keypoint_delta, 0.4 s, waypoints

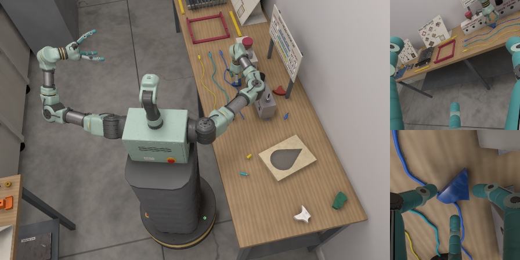R 185 1516 1299, 6 100 3, 79 -3 -61, 56, tips 0 -36 146, 31 18 146, -31 18 146. L -560 1139 1206, 86 25 44, 44 7 -90, 142, tips 0 82 147, 71 -41 147, -71 -41 147. Base. Camera 1575, -4 85 52, 100 5 0

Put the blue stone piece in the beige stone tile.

R506512499495501503506499494t500497501i503502501m497502501 L499500500
